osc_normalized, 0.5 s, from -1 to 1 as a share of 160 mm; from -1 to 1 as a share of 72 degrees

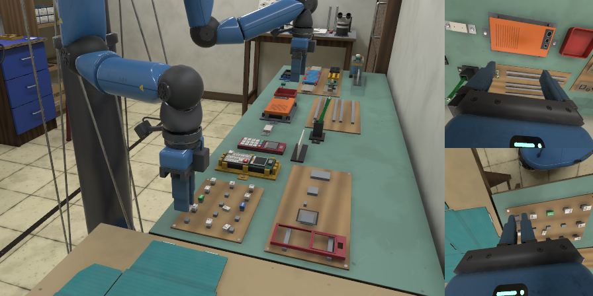R 330 -324 42, 0 0 -100, -5 100 0, 13. L 407 383 137, 0 0 -100, 0 100 0, 94. Base. Camera 608 -871 440, -31 85 -42, 93 35 2

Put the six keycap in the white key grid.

[0.039, 0.593, 0.046, 0.000, 0.000, 0.000, 0.99, 0.000, 0.000, 0.000, 0.000, 0.000, 0.000, -1.00, 0.000, 0.000, 0.000]
